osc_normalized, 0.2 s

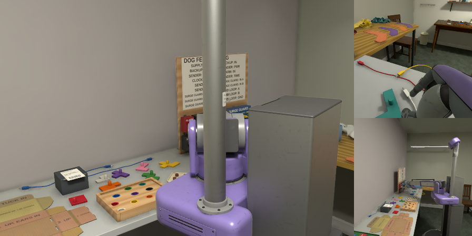R 359 -703 91, -7 -55 -83, -98 18 -3, 10, tips 15 28 122, 15 68 123, 6 36 87, -9 31 78, -19 32 70. Base. Camera -450 776 626, 63 -74 -22, -76 -64 -3

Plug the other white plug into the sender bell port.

[-0.143, -0.069, -0.104, 0.004, 0.011, -0.200, 0.79, 0.000, 0.000, 0.000, 0.000, 0.000, 0.000, 0.000, 0.000, 0.000, 0.000, 0.000, 0.000, 0.000, 0.000, 0.000, 0.000, 0.000, 0.000]
